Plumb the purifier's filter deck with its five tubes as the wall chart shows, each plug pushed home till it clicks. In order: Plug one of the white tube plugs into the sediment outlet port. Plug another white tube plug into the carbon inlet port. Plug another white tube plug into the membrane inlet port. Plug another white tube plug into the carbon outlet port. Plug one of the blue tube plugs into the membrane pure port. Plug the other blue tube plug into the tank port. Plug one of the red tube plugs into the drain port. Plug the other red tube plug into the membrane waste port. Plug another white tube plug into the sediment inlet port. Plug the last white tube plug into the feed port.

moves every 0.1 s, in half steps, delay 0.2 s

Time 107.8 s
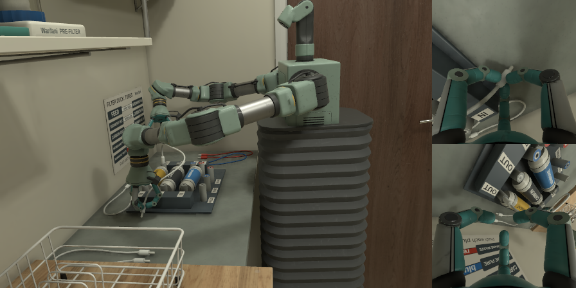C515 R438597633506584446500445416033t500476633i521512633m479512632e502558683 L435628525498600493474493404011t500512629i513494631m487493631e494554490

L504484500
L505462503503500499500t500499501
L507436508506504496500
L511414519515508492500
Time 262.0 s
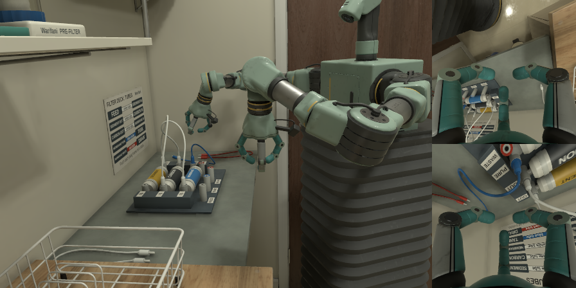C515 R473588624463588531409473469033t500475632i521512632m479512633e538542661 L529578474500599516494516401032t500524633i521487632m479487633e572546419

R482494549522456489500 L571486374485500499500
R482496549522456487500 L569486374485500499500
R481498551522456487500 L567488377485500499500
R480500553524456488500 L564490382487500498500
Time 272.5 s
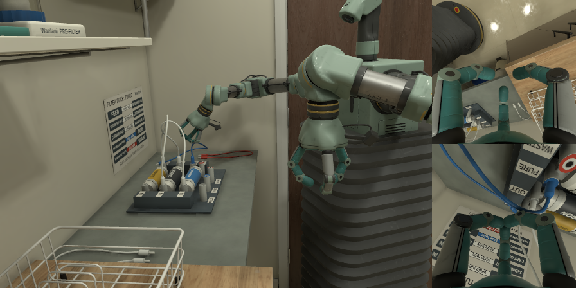C515 R466598627446580525459501409002t500491632i509504632m493505631e544551665 L553575425501600501494501400032t500524633i521487632m479487633e615536399

hold
hold
hold
hold
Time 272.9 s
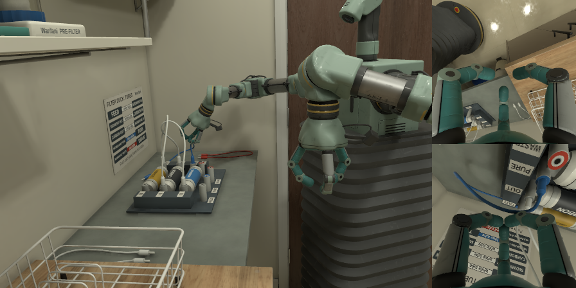C515 R466598625446580525457499410004t500490633i509504632m491505632e544552665 L553575425500600501494501400032t500524633i521487632m479487633e615536399

hold
hold
hold
hold
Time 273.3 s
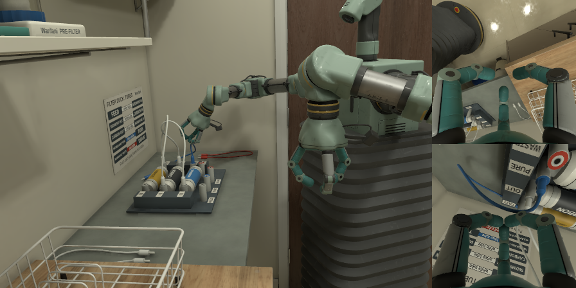C515 R466598625446580525457499410004t500490633i509504632m491505632e544552665 L553575425500600501494501400032t500524633i521487632m479487633e616536399

hold
hold
hold
hold
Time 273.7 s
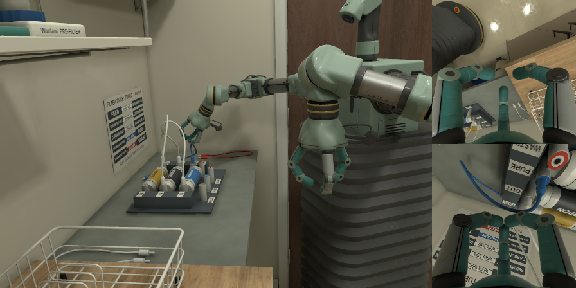C515 R466598625446581525457499410004t500490633i509504632m491505632e544552665 L553575425500600501494501400032t500524633i521487632m479487633e616536399

hold
R500490504505492496500t500492500i507505500m493504500
R495484509507484490500t500486500i512508500m488507500
R492474516512474486500
R487466520514466482500
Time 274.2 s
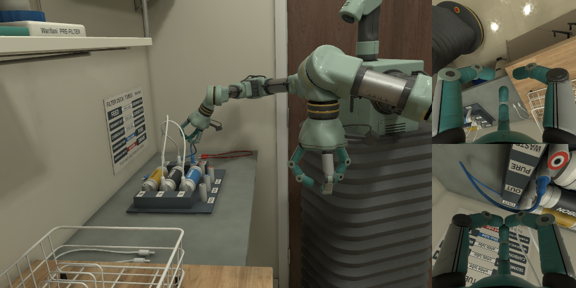C515 R466598625446581525457500410007t500488633i510505632m490506632e544551665 L553575425500600501494501400032t500524633i521487632m479487633e616536399

R485462526515460479500
R481462528515458479500
R479466532516456477500
R478470534515454479500m499500500
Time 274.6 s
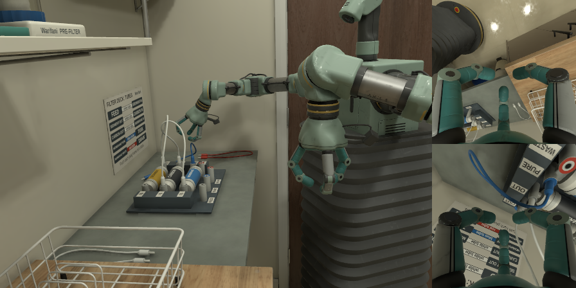C515 R464594628450584522473509404031t500476633i521512632m480512632e544549665 L553575425500600501494501400032t500524633i521487632m479487633e616536399

R476478537514454478500
R476486539513454480500
R473496540513454480500
R473504540512452481500
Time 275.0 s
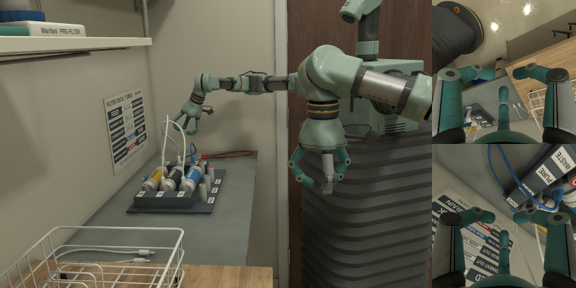C515 R461589633456588518498519402032t500476633i521512632m479512632e543547665 L553575425500600501494501400032t500524633i521487632m479487633e616536399

R472514542512452481500
R474524543511452483500
R474538543511452483500
R475550541511452483500
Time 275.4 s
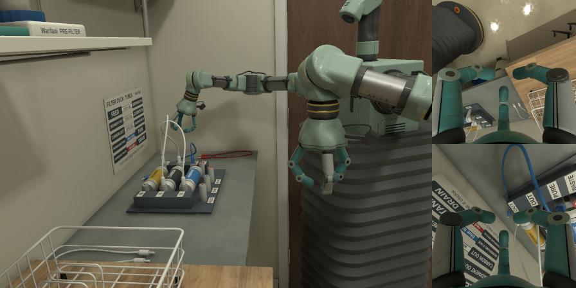C515 R457590639462592513525524406033t500476633i521512632m479512633e541547663 L553575425500600501494501400032t500524633i521487632m479487633e616536399

R473564540510452485500
R475576536508450484500
R476592535507452486500
R479602532506454488500
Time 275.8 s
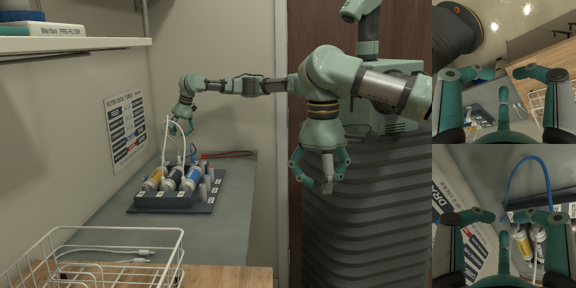C515 R452599646469595508553524419033t500476633i521512632m479512633e538551659 L553575425500600501494501400032t500524633i521487632m479487633e616536399

R483606525505462491500
R488600519504472493500
R492586512502482496500
R496568507
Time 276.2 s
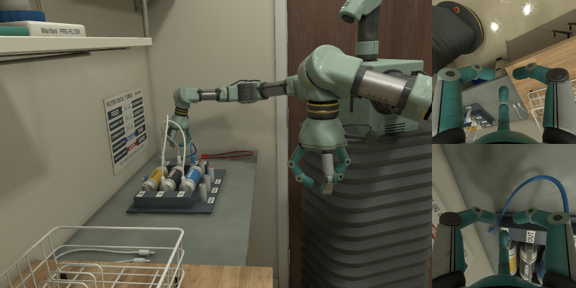C515 R448613651474597504571522433033t500476633i521512632m479512633e534556655 L553575425500600501494501400032t500524633i521487632m479487633e616536399

R500544504
hold
hold
hold
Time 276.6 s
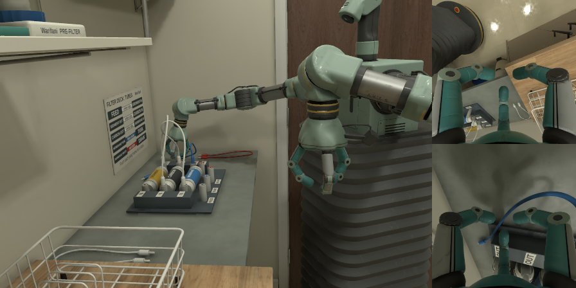C515 R447625652476597503576521439033t500476633i521512632m479512633e532561650 L553575426501600501494501400032t500524633i521487632m479487633e616536399

hold
R505504496502504501500t500504500i497498500m503498500
R506512492502508501500t500502499i498498499m503499499
R508520493502510501500t500503500i498499500m503499500
